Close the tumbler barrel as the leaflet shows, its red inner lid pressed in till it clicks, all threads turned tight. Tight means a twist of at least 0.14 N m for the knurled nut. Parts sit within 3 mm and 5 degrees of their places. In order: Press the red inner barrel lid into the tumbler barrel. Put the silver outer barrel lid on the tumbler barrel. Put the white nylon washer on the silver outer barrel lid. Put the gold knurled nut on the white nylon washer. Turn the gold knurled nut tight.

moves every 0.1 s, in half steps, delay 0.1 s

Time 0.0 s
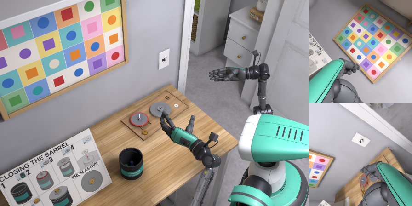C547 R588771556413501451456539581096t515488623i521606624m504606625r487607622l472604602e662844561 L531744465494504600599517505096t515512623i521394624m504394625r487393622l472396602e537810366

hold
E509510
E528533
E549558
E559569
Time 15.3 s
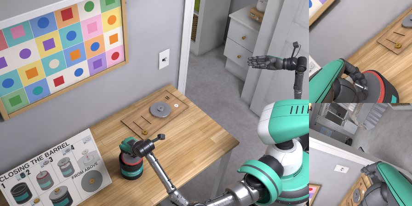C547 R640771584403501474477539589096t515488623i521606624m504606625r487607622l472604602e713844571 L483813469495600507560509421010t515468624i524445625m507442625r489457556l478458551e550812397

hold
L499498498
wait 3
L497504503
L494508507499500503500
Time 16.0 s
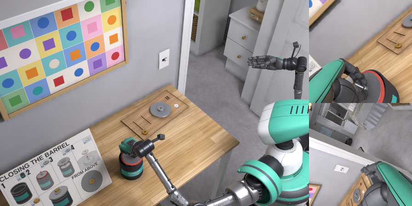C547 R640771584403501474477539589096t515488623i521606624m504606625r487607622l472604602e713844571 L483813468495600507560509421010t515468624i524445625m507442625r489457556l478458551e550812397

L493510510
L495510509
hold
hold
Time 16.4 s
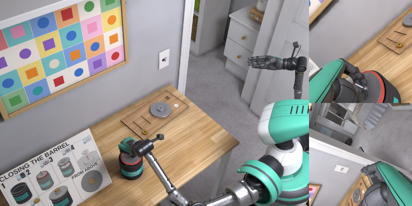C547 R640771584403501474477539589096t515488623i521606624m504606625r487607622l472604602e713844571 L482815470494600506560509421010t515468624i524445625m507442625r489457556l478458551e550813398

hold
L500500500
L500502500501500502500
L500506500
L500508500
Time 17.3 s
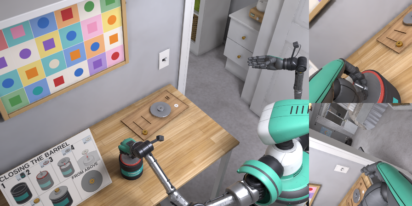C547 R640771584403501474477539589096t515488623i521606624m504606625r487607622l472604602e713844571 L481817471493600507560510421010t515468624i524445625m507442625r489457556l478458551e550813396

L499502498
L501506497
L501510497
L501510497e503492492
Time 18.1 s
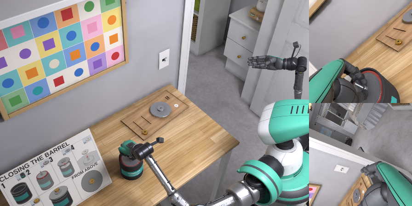C547 R640771584403501474477539589096t515488623i521606624m504606625r487607622l472604602e713844571 L481821470493600507560510421010t515468624i524444625m507442625r489457556l478458551e551813394

L500508500
L500498500
hold
hold
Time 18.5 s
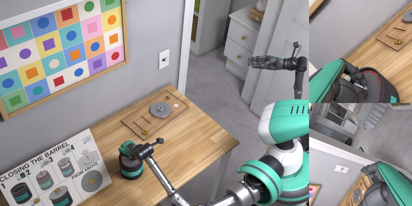C547 R640771584403501474477539589096t515488623i521606624m504606625r487607622l472604602e713844571 L481821470493600507560510421010t515468624i524444625m507442625r489457556l478458551e551813394

hold
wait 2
L500500500
L502506499
L502512499
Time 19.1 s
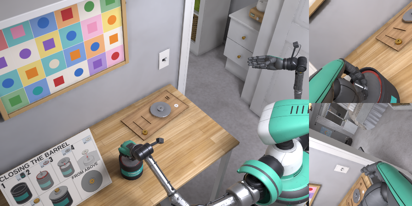C547 R640771584403501474477539589096t515488623i521606624m504606625r487607622l472604602e713844571 L481821470493599507560510421010t515468624i524444625m507442625r489457556l478458551e551813394

L500516500
L500518500
L498520501
L498522501
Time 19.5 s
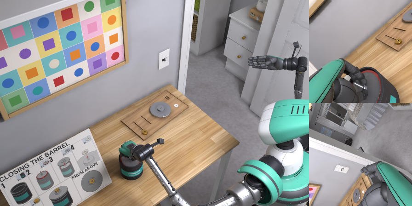C547 R640771584403501474476539589096t515488623i521606624m504606625r487607622l472604602e713844571 L482822470492599507560511421010t515467623i524444626m507441625r489457556l478458551e552813393

hold
Li499504498m499507497
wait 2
L496488502t501494499i499504499m500505498
L497456503t500498500i500501500m500502500
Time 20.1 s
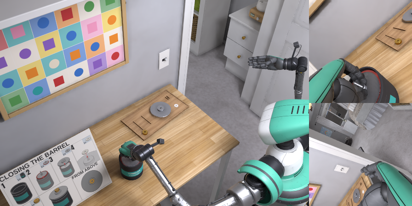C547 R640771584403501474477539589096t515488623i521606624m504606625r487607622l472604602e713844571 L482821470493600506560509421010t515467623i524444625m506441625r489457556l478458551e551813394

L502420510503500505500t500500499i500499500m500499500
L512410521504502514500t500504500i500495501m500494501r500501501l500500501
L522434552507504521500t500505500i500494500m500493500
L525470583510506526500t500509501i500489500m500491500r500502504l501502502
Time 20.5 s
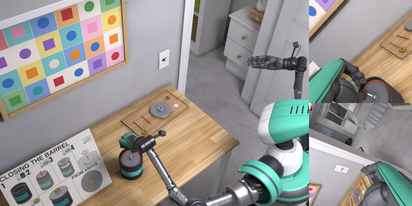C547 R640771584403501474476539589096t515488623i521606624m504606625r487607622l472604602e713844571 L483806476485598510558517420015t515469623i524441625m506438625r490458556l478458552e548811400

L524498599511508528500t500514501i500485500m500488500l500501502
L521510603512510525500t500517501i500482500m500485500r501503504l501502505
L519514604511510515500m500488500r500501506e487508535
L516516603507510506500t500505500r500500505l500500503
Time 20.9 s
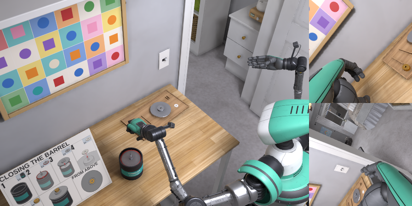C547 R640771584403501474477539589096t515488623i521606624m504606625r487607622l472604602e713844571 L487807497470594519549532419049t515486624i524422625m506422625r490461562l478461556e546813406

L516516603503510503500l500500502
L517520604503512501500r500500502
L520520601503512501500l501500501
L526520598503512501500r500500501l501500501
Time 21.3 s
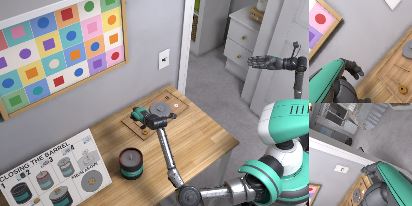C547 R640771584403501474477539589096t515488623i521606624m504606625r487607622l472604602e713844571 L491810519471593523542533415052t515487624i524420625m506419625r490460566l478461558e543815420

L533522595502512499500
L541524593501512497500e500504562
L548524590497512495500l500500501e503498560
L553526586493512490500
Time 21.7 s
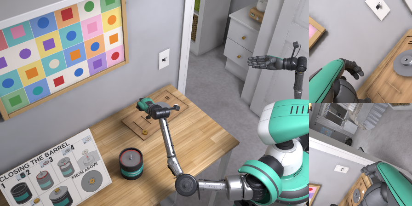C547 R640771584403501474477539589096t515488623i521606624m504606625r487607622l472604602e713844571 L501816542477594524534531411052t515487624i524420625m506419625r490460566l479461559e543815434

L552528579486512484500
L549530577479510479500
L546534576476506476500
L543540575477504478500
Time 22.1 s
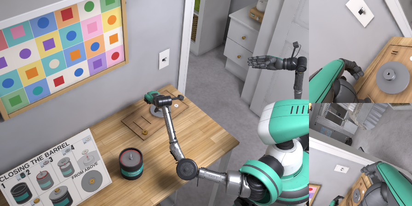C547 R640771584403501474477539589096t515488623i521606624m504606625r487607622l472604602e713844571 L510823555491599513532515406052t515487624i524420625m506419625r490460566l479461560e547812454

L537548571482502484500
L530554561487502491500
L518552540494500496500
L507542521
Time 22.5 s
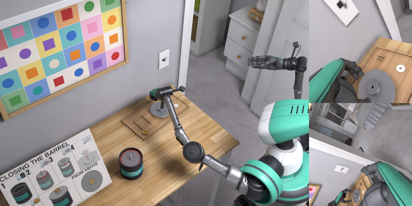C547 R640771584403501474477539589096t515488623i521606624m504606625r487607622l472604602e713844571 L517833568500600502531502405052t515487624i524420625m506419625r490460566l479461560e555810470

L501524506
hold
hold
hold
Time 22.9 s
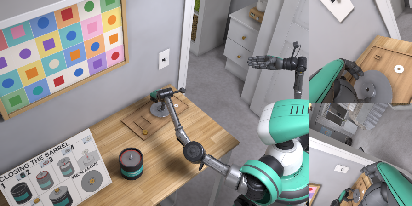C547 R640771584403501474477539589096t515488623i521606624m504606625r487607622l472604602e713844571 L517836569500600502531502405052t515487624i524420625m506419625r490460566l479461560e555812470

L500502500
L500506500
L500508500
L500510500
L500510500
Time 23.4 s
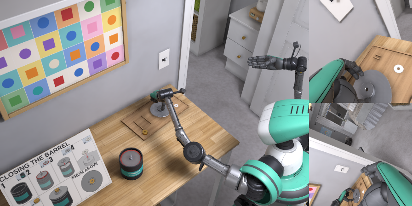C547 R640771584403501474477539589096t515488623i521606624m504606625r487607622l472604602e713844571 L517838569500600502531502405052t515487624i524420625m506419625r490460566l479461560e555813470

L500510500
L500510500
L502510499
L502510499
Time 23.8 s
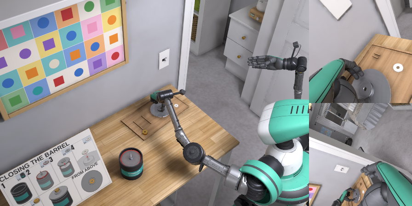C547 R640771584403501474477539589096t515488623i521606624m504606625r487607622l472604602e713844571 L517840569500600502532502405052t515487624i524420625m506419625r490460566l479461560e555814469

L500510500
L500510500
L502510499
L500500500
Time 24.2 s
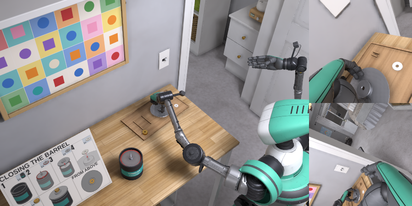C547 R640771584403501474477539589096t515488623i521606624m504606625r487607622l472604602e713844571 L517842569499600503531503405052t515486624i524420625m506419625r490460566l479461560e555815469

hold
hold
hold
hold
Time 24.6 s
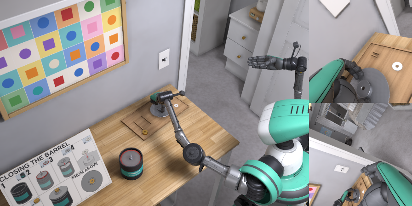C547 R640771584403501474477539589096t515488623i521606624m504606625r487607622l472604602e713844571 L517842569500600502531502405052t515487624i524420625m506419625r490460566l479461560e555815469

Lt501500501
Lt501497500i500503500m500503500
Lt500495500i500505500m500505500
L502500499
Lt500495500i500505500m500505500
Li500505500m500505500
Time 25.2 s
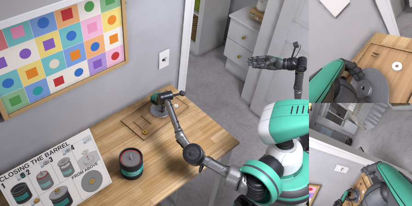C547 R640771584403501474477539589096t515488623i521606624m504606625r487607622l472604602e713844571 L518842569500600502531502405043t515483624i524425625m506425625r490460566l479461560e555815469

Lt500501500i500505500m500505500
Li500505500m500505500
Li500505500m500505500
Li500505500m500505500
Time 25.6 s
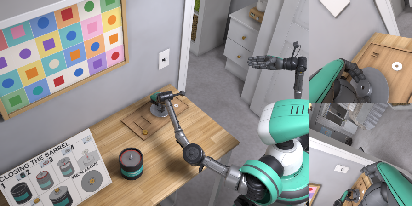C547 R640771584403501474477539589096t515488623i521606624m504606625r487607622l472604602e713844571 L518842569500600502531502405037t515483624i524432625m506431625r490460566l479461560e555815469

Li500505500m501500500
Lt500496500i499501500m500501500
Lt501490499i499501499m500502499r500500498l500500498
L500502500t501489499i499502499m500503499r500500497l501500497
Lt501492499r500500497
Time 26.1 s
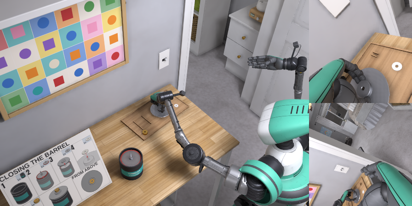C547 R640771584403501474477539589096t515488623i521606624m504606625r487607622l472604602e713844571 L518842569500600502531502405034t515482624i524433625m506432625r490460565l478461559e555815469

Li500504499m500503499r500500497l501499497
Lt500491499m500504499r500500497
Lt500490499i499505499r500500497l500500498
Lt500489498m500505498r500500497l500500498
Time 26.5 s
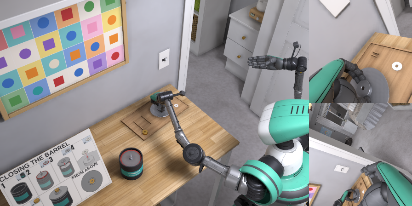C547 R640771584403501474477539589096t515488623i521606624m504606625r487607622l472604602e713844571 L518842569500600502532502405034t515482624i524433625m506433625r490460561l479460555e555815469

Ll500500498
Lt501487498i499507499m500507498r500499497l500499498
L500502500503502501500l500499498
hold
L500502500500500500500
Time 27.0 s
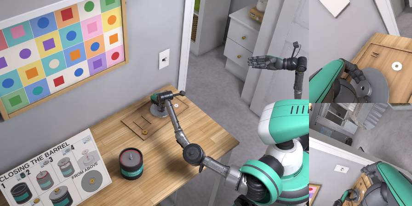C547 R640771584403501474477539589096t515488623i521606624m504606625r487607622l472604602e713844571 L518842569499600503531503405033t515482624i523434626m507433625r490459557l478459552e555815469

Lt500487498r500499499l500499499
hold
L500496500
L500478500m499506498r499498499
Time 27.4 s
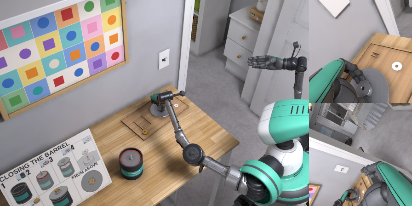C547 R640771584403501474477539589096t515488623i521606624m504606625r487607622l472604602e713844571 L518842569500600503531503405033t515482624i523434626m507433625r490459556l478458551e555815469

L497452495503500501500t500489498i500505498m499505498
L494428477507498506500t501490499
L484418455513496509500
L472428434520492515500t501489498i499505499
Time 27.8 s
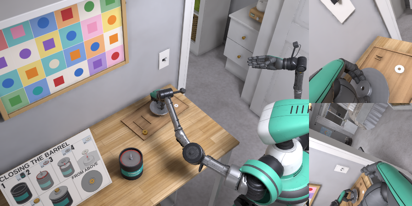C547 R640771584403501474476539589096t515488623i521606624m504606625r487607622l472604602e713844571 L516831566497600506532506405033t514482624i524434625m506433625r490457556l478458551e552812464

L462444423524490520500t501487498
L456456419525490521500t501486498i499505499m500506498e464522393
L452458419523488520500t501487498e475514399
L447460419513486514500i499506498e486506418
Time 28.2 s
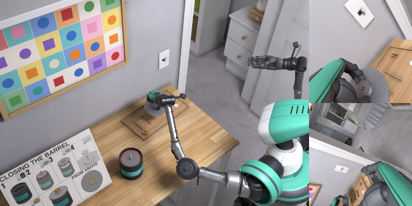C547 R640771584403501474476539589096t515488623i521606624m504606625r487607622l472604602e713844571 L507820551482596522536528411033t514481624i524434625m506433625r490457556l478458551e544816442

L446462417505486506500e492496440
L449464413502486504500e494490443
L454466409501486502500e497486440
L461470406498488501500e500488438
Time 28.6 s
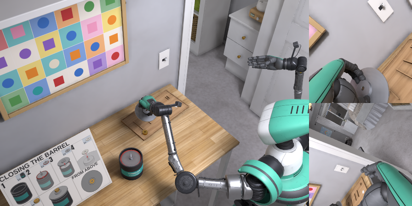C547 R640771584403501474476539589096t515488623i521606624m504606625r487607622l472604602e713844571 L496812533474593525543534417033t514482624i524434625m506433625r490457556l478458551e543815429

L467472401497488499500e503492439
L475480397495488498500e506496438
L479486397493490494500e509494439
L482488398489492485500
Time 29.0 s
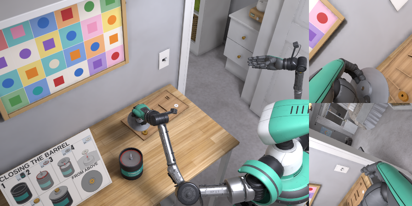C547 R640771584403501474476539589096t515488623i521606624m504606625r487607622l472604602e713844571 L489807512472594520551532420033t514482624i524434625m506433625r490457556l478458551e544814415

L482490398483492477500
L480494399480494472500
L478500400482496471500
L478504400487498477500
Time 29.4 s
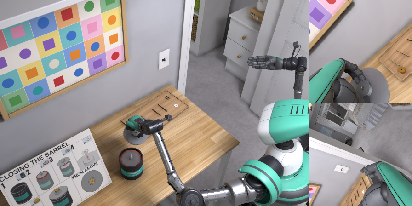C547 R640771584403501474476539589096t515488623i521606624m504606625r487607622l472604602e713844571 L486806490488599508558514420033t514482624i524434625m506433625r490457556l478458551e545810411

L479504406492500484500
L481506425496500491500
L485504449
L491502476
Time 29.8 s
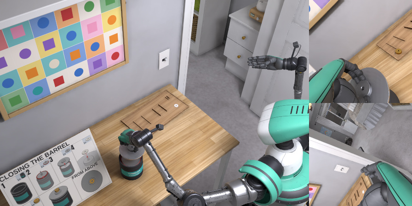C547 R640771584403501474476539589096t515488623i521606624m504606625r487607622l472604602e713844571 L482807472498600504560504420033t514482624i524434625m506433625r490457556l478458551e546810406

hold
hold
hold
L503500501
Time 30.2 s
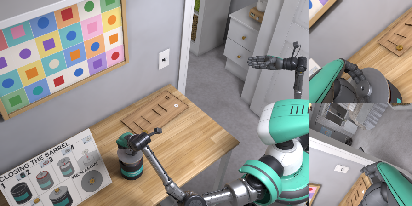C547 R640771584403501474477539589096t515488623i521606624m504606625r487607622l472604602e713844571 L481807470498600504560504420033t514482624i524434625m506433625r490457556l478458551e546810406

L501504502497500499500
L499508503497500497500
L500508504497500497500
L501508502497500497500
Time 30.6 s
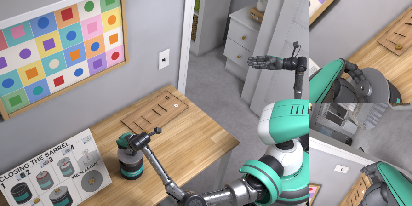C547 R640771584403501474477539589096t515488623i521606624m504606625r487607622l472604602e713844571 L481809471499600502560502420033t514482624i524434625m506433625r490457556l478458551e546810407

L501508502
L500510500
L502510499
L502510499
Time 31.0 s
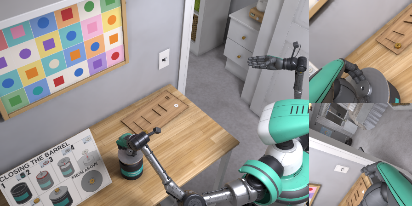C547 R640771584403501474477539589096t515488623i521606624m504606625r487607622l472604602e713844571 L481811471500600501560500420033t514482624i524434625m506433625r490457556l478458551e546811406

L500508500
L500508500
L500508500
L502510499
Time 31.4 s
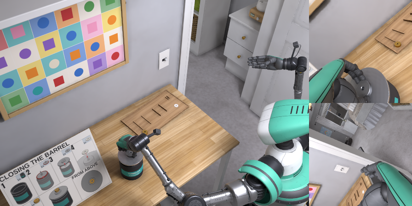C547 R640771584403501474477539589096t515488623i521606624m504606625r487607622l472604602e713844571 L481813471500600501560501420033t514482624i524434625m506433625r490457556l478458551e547811405

L502510499
L500510500
L500508500
L500508500
